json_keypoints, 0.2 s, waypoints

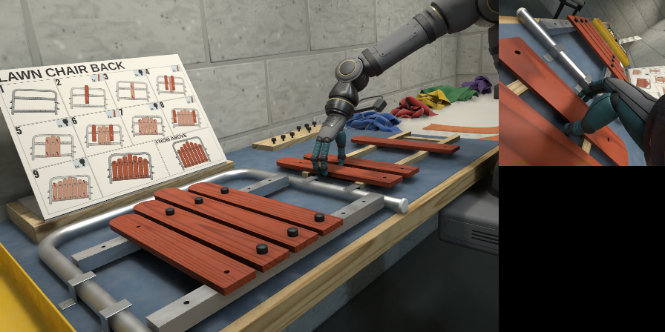R 357 307 27, 0 0 -100, 1 100 0, 55, tips 12 6 105, 20 73 105, 5 73 105. Base. Camera -167 1004 289, 73 -63 -27, -67 -73 -10
{"arm": {"points": [357.4, 306.8, 147.1, 357.1, 269.8, 27.0, 357.5, 344.4, 27.1], "thumb": [12.3, 5.6, 104.8], "index": [20.0, 73.0, 105.3], "middle": [5.4, 72.6, 105.4]}, "base": [0.0, 0.0, 0.000]}

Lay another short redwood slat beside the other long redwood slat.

{"arm": {"points": [357.3, 306.8, 147.1, 357.1, 272.6, 27.0, 357.5, 341.6, 27.1], "thumb": [12.3, 9.5, 104.8], "index": [20.0, 67.5, 105.3], "middle": [5.4, 67.1, 105.4]}, "base": [0.2, -0.8, 0.000]}
